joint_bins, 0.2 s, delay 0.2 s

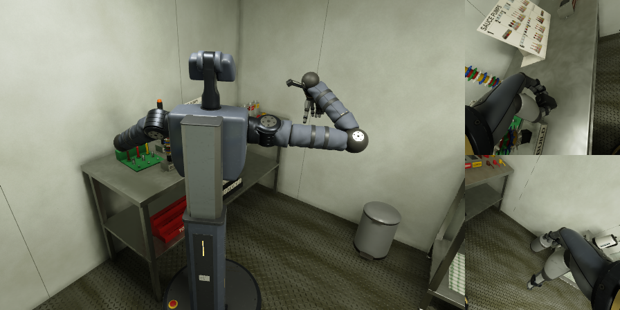R joints 113 99 -69 134 -96 107 -123, 331 -430 1179, 0 0 -100, 87 -50 0, 96, tips 15 -12 123, 21 106 124, 4 106 125, -13 107 122, -28 104 102. L joints 38 51 -53 130 27 -90 69, 464 206 904, 0 0 -100, -99 -15 0, 20, tips 14 -29 124, 24 -64 125, 6 -65 125, -10 -41 57, -21 -41 51. Torso joints 704. Base. Camera -953 -188 1613, 88 9 -46, 11 -99 2

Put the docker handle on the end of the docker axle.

128 128 128 128 128 128 128 255 128 128 128 128 128 128 128 128 128 128 128 128 128 128 128 160 125 126 137 155 95 151 13 129 123 126 128 130 127 128 130 127 128 127 127 128 128 128 128 128 128 128
